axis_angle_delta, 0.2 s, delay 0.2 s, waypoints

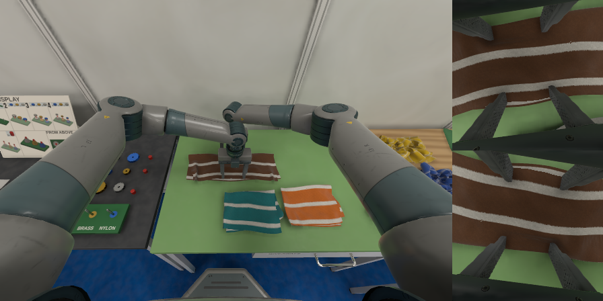R 686 -30 814, 1 0 -100, -1 100 0, 85. L 562 -33 815, 1 0 -100, 1 -100 0, 84. Base. Head 0 48. Camera 134 0 1466, 67 0 -75, 0 -100 0

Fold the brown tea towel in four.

right position: -0.1 0.0 -0.6; rotation: -0.80 -0.60 -0.06 0.2; gripper: 7.5
left position: 0.0 0.0 -0.6; rotation: 0.55 0.67 -0.50 0.4; gripper: 7.4
base: 0.0 0.0 0.0
head: 0.2 0.0
